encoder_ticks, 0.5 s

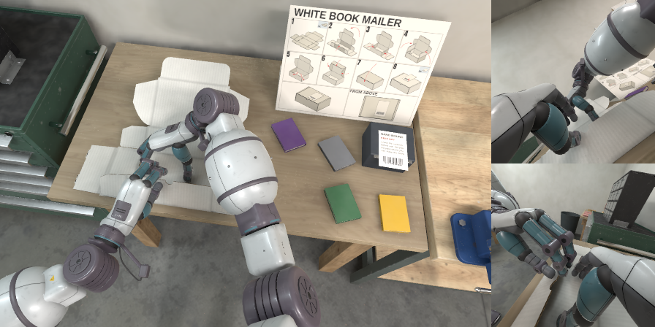R joints 54 12 -38 68 78 -91 -48, 664 33 895, -35 7 -94, 5 100 6, 89, tips 24 3 153, 30 109 155, 6 114 154. L joints 18 32 -46 119 -48 -45 73, 611 34 945, 76 -13 -64, -63 11 -77, 22, tips 22 -39 152, 29 -81 155, 6 -82 154. Torso joints 555. Base. Camera 302 -221 1698, 46 5 -89, 15 -99 2
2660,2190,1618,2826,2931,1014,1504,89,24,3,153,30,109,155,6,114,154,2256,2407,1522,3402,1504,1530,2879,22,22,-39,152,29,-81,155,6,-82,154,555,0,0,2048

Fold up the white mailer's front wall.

2652,2188,1624,2814,2938,1022,1488,87,21,5,153,30,112,155,6,113,155,2272,2401,1524,3379,1505,1544,2887,22,21,-38,152,29,-81,155,6,-82,154,553,0,0,2048
